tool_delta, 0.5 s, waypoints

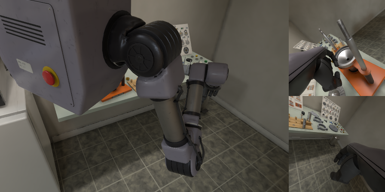R 299 486 673, -3 100 2, 41 -1 91, 31, tips 15 24 124, 22 69 125, 5 70 126, -11 40 66, -27 38 59. L -249 552 1025, 12 99 0, -92 11 -38, 5, tips 15 -32 108, 22 -61 109, 5 -43 74, -11 -41 66, -27 -38 59. Base. Camera 1479, 3 58 81, 100 -6 0

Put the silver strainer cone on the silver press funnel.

R500500500500500500501t500500500i500499500m500500500r500500500l500500500 L447509525495497492501t500500500i500500500m500500501r500500500l500500500 B500500500
